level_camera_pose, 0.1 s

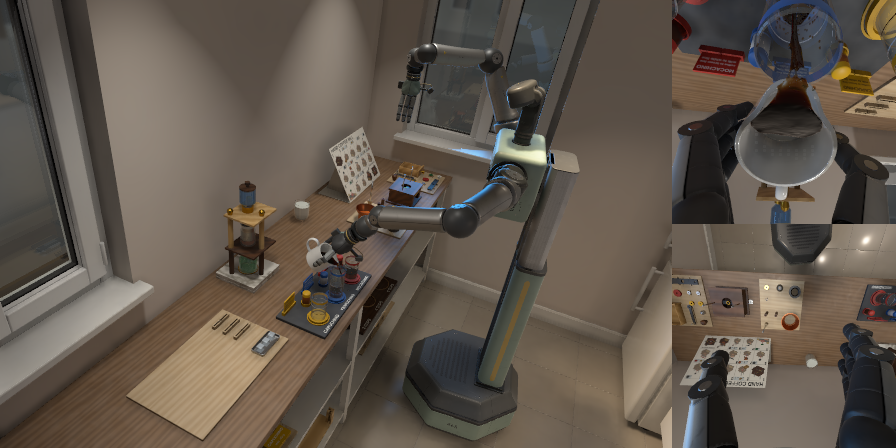R 365 637 2020, 0 100 0, -34 0 -94, 126, tips 0 -75 145, 23 74 147, 0 74 147, -23 74 147. L 40 1018 1448, -60 76 24, -37 0 -93, 80, tips 0 51 145, 23 -42 146, 0 -47 147, -23 -40 147. Base. Camera 1198, 5 52 85, 100 -9 0
R591659755500600500466500406126t500500500i500500500m500500500r500500500 L510755612440576524463500407080t500500500i500500500m500500500r500500500 B500500500

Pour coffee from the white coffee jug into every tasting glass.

L510754612438575524463499407065t500471497i500516498m500517499r500516498
